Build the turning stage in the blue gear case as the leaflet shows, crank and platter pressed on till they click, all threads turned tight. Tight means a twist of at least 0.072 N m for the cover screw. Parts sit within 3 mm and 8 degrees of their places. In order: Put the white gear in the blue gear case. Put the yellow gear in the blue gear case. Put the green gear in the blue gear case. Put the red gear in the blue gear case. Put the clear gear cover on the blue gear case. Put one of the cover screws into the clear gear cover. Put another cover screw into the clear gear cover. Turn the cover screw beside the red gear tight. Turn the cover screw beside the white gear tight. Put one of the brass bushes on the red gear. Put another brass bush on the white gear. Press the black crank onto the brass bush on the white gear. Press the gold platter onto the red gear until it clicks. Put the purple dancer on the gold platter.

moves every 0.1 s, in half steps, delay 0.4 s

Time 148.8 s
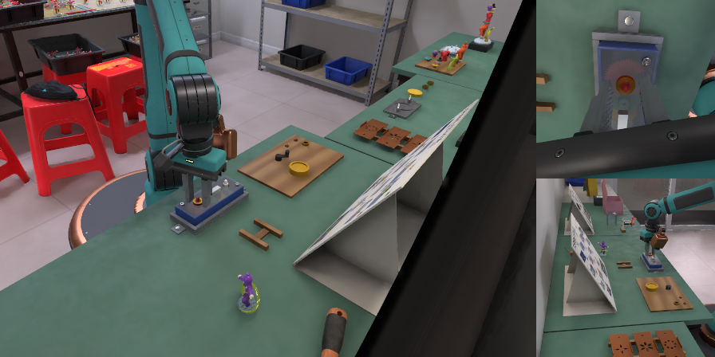C535 R471634416500600500406500535028

R522432531
R542438560498494500500
R562458585500492500500
R577480602500488500500
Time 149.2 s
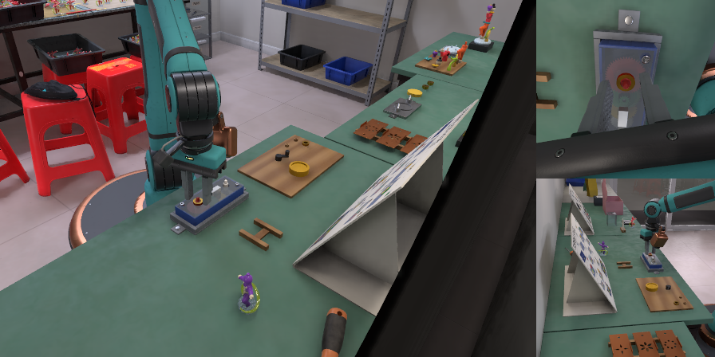C535 R471631416500600500406500535031

R581492609500488498500
R583498612500488498500
R582498614500488498500
R584500614502488498500
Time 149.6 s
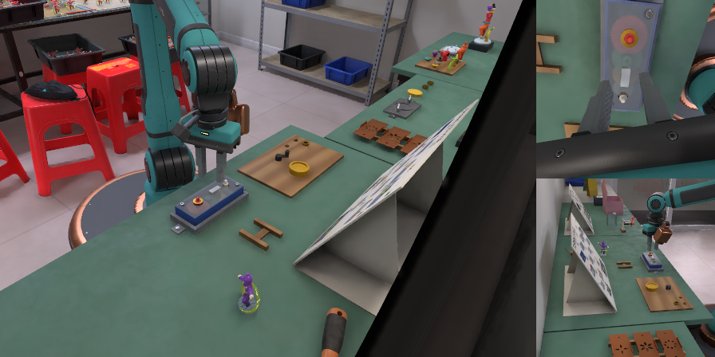C535 R477623424500600499405500532031

R584500614502488498500
R584500614502488498500
R583498612502488498500
R583498612502488498500
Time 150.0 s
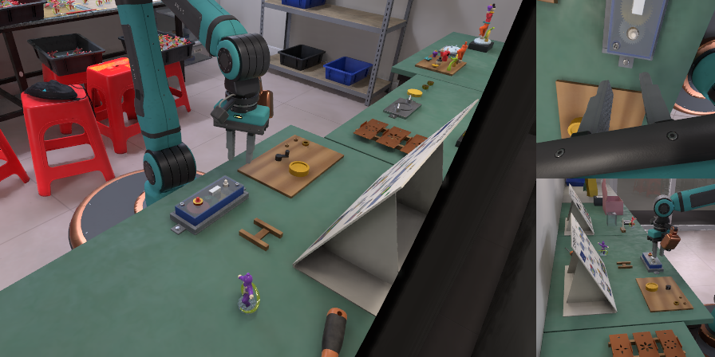C535 R493622444499600499403500525031

R585498612502488498500
R584500614502488498500
R584500614502488498500
R584502614502488498500
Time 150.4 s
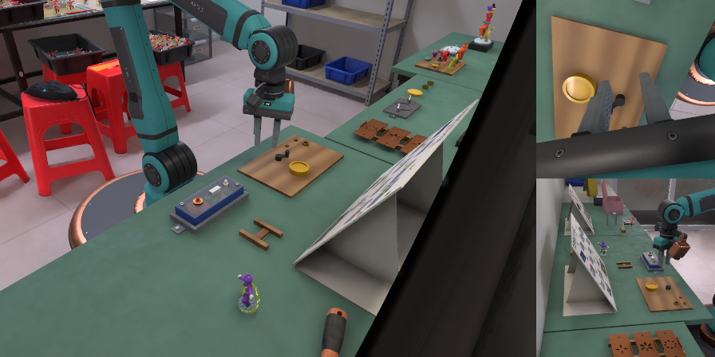C535 R506622460499600499402499519031

R581506609502488498500
R570526595502490498500
R554546575
R533554546502496498500
